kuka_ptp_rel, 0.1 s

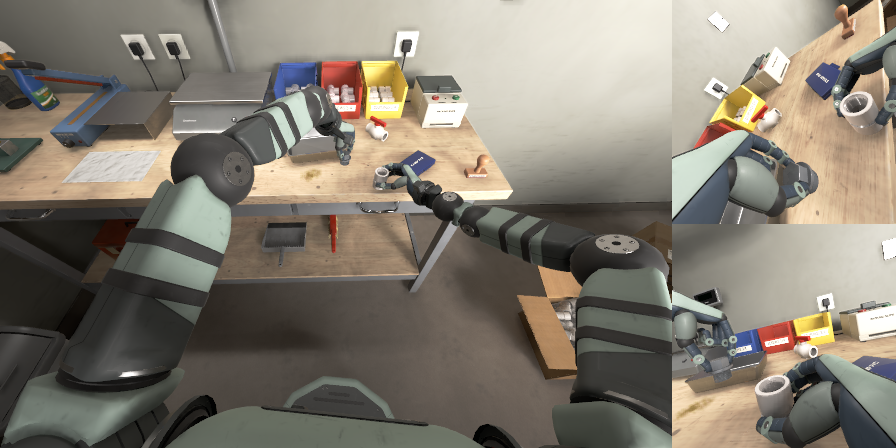R joints 89 36 56 77 -22 2 -16, 674 -77 942, 21 90 -38, 97 -15 19, 32, tips 12 15 104, 18 61 105, 3 60 105, -11 57 102. L joints 112 -5 27 40 13 -37 -33, 712 32 990, 0 0 -100, -87 49 -1, 10, tips 17 -24 104, 18 -56 105, 5 -38 53, -8 -36 47. Torso joints 701. Camera 130 4 1426, 61 5 -79, 8 -100 0

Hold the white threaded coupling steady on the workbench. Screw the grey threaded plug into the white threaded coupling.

R: PTP_REL {A1 -0.36, A2 -2.35, A3 0.24, A4 -2.00, A5 0.05, A6 -1.28, A7 0.54}
R: GRIP(17.5)
L: PTP_REL {A1 1.76, A2 1.29, A3 0.42, A4 2.83, A5 -2.03, A6 -0.70, A7 -2.05}
L: GRIP(0.0)
